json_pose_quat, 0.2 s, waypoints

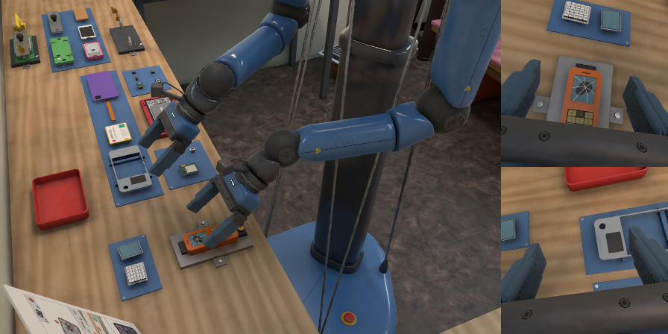R 374 -300 115, 60 -40 -69, -55 -84 0, 94. L 440 -105 73, 64 -42 -64, -55 -84 0, 94. Base. Camera 933 339 796, -63 -42 -66, -56 83 1
{"right": {"position": [0.374, -0.300, 0.115], "rotation": [0.113, 0.881, -0.264, 0.376], "gripper": 0.094}, "left": {"position": [0.440, -0.105, 0.073], "rotation": [0.121, 0.868, -0.259, 0.406], "gripper": 0.094}, "base": [0.000, 0.000, 0.000]}

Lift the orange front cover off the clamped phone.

{"right": {"rotation": [0.113, 0.881, -0.265, 0.376]}, "left": {"position": [0.431, -0.102, 0.061], "gripper": 0.058}}
